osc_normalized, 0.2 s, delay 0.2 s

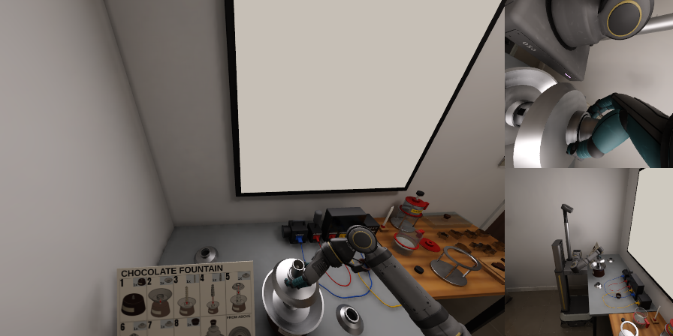R 321 2 256, 46 42 -78, -68 73 -1, 53, tips 15 7 105, 18 67 106, 4 78 105. Base. Camera 30 153 784, 88 -5 -47, -6 -100 0

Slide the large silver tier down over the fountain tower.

[-0.001, 0.002, -0.002, 0.000, 0.000, 0.000, 0.06, 0.000, 0.000, 0.000, 0.000, 0.000, 0.000, 0.000, 0.000, 0.000, 0.000, 0.000, 0.000]
